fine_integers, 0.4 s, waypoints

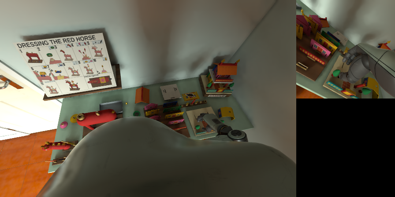R 186 -453 138, 9 -2 -100, 99 -13 9, 40, tips 19 26 148, 31 85 150, 8 86 150, -14 49 80. Base. Head -19 60. Camera 93 -22 910, 47 -16 -87, -33 -95 0
18593,-45330,13753,23060,20244,780,4010,1888,2624,14815,3109,8525,14966,848,8563,14973,-1365,4859,7975,0,0,0,-3328,10544

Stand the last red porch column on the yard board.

21891,-46739,14000,23060,20235,774,2881,1947,3401,14815,3109,8175,14966,847,8011,14975,-1364,4819,7927,17,1,0,-3328,10544
